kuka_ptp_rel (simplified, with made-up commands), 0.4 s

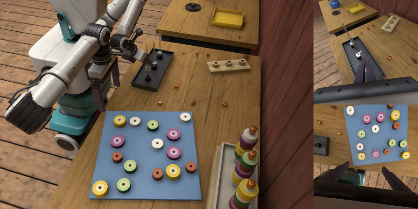R joints 135 45 -89 125 -45 97 -97, 262 -156 219, 0 0 -100, 0 -100 0, 128. L joints 137 15 -112 135 -67 96 -11, 304 201 124, 29 59 -75, 91 -42 1, 5. Torso joints 384. Base. Camera 617 -733 870, -19 65 -73, 96 28 0

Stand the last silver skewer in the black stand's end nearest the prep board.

L: PTP_REL {A1 -2.37, A2 -1.55, A3 -1.93, A4 0.93, A5 -2.59, A6 -1.80, A7 2.81}
L: GRIP(0.3)
